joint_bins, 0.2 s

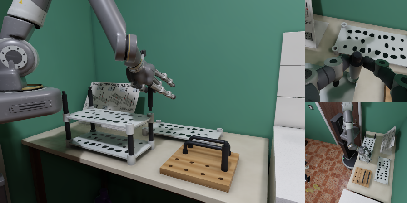R joints 18 18 -26 138 73 66 -74, 513 -141 283, 71 36 -60, 45 -89 0, 17, tips 0 -21 175, 30 95 177, 0 19 177, -30 108 170. Torso joints 880. Camera -94 -797 410, 67 71 -20, 72 -69 -2

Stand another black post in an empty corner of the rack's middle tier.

127 128 129 130 132 127 126 3 128 128 128 128 128 128 128 128 128 128 128 128 128
